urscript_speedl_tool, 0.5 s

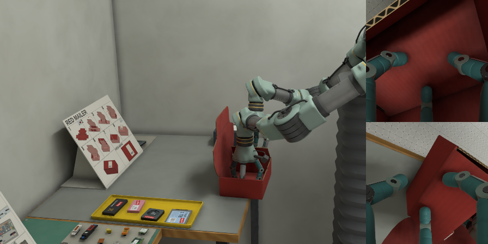R 242 643 1793, -10 97 -24, -28 -26 -92, 57, tips 0 -38 147, 33 13 146, -33 15 146. L 193 721 1654, 0 100 1, -29 0 -96, 62, tips 0 40 147, 33 -19 147, -34 -20 147. Base. Camera 1520, -1 28 96, 100 5 0

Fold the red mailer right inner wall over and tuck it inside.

speedl(in_tool([0.001, 0.018, 0.017, 0.05, -0.02, -0.01]), a=5) # right
rq_move(139) # right
set_thumb([0.000, 0.000, 0.000]) # right
set_index([0.001, 0.010, 0.001]) # right
set_middle([0.001, -0.001, 0.000]) # right
speedl(in_tool([0.000, 0.000, 0.000, 0.00, 0.00, 0.00]), a=5) # left
rq_move(134) # left
set_thumb([0.000, -0.004, -0.001]) # left
set_index([0.000, 0.000, 0.000]) # left
set_middle([0.002, 0.002, -0.002]) # left
set_base([0.000, 0.000, 0.000])
